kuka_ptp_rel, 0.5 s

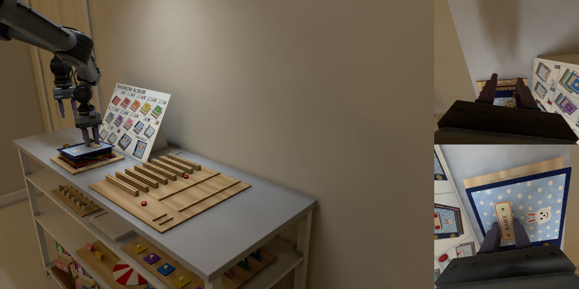R joints 58 1 -97 58 -69 -25 57, 435 0 71, 0 -7 -100, -100 2 0, 30. L joints 65 37 -92 96 -74 -22 41, 433 187 163, 1 0 -100, 97 -26 1, 40. Torso joints 629. Base. Camera -175 -1346 555, 67 66 -34, 70 -71 -1

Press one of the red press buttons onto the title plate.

R: PTP_REL {A1 -0.23, A2 0.28, A3 -0.09, A4 0.31, A5 0.14, A6 -0.16, A7 0.04}
R: GRIP(45.2)
L: PTP_REL {A1 -0.02, A2 -0.01, A3 -0.01, A4 0.04, A5 0.00, A6 -0.01, A7 0.05}
